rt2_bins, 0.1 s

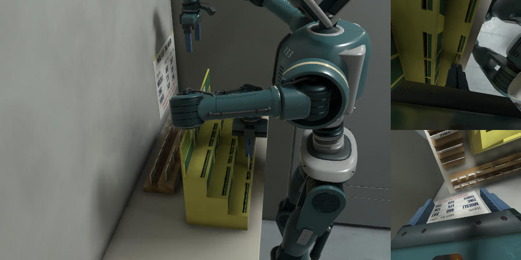R 499 -262 347, -1 0 -100, 0 100 0, 110. L 222 87 113, -1 11 -99, -100 -9 0, 2. Base. Camera 68 1135 922, 25 -79 -56, -96 -27 -6

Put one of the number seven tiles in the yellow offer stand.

0 128 128 128 128 128 128 0 128 129 126 125 127 128 255 128 128 128
